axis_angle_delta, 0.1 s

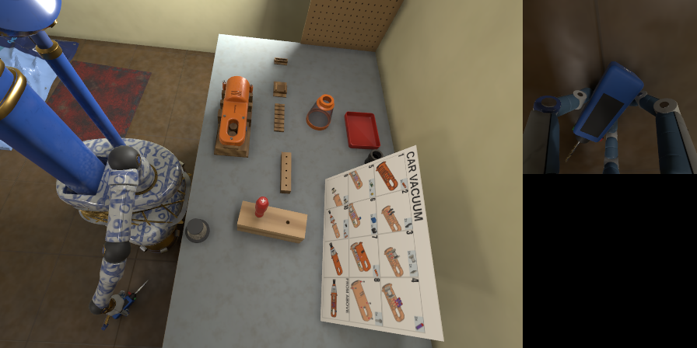R -42 -510 19, 0 -1 -100, -81 58 -1, 45, tips 0 -36 146, 22 17 144, -22 17 144. Base. Camera 529 -482 1582, 6 44 -90, 100 4 8

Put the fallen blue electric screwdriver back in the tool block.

position: 0.0 0.0 0.2; gripper: 2.5; thumb: 0.0 2.7 -1.0; index: -1.7 -1.7 -0.9; middle: 1.7 -1.6 -0.9
base: 0.0 0.0 0.0
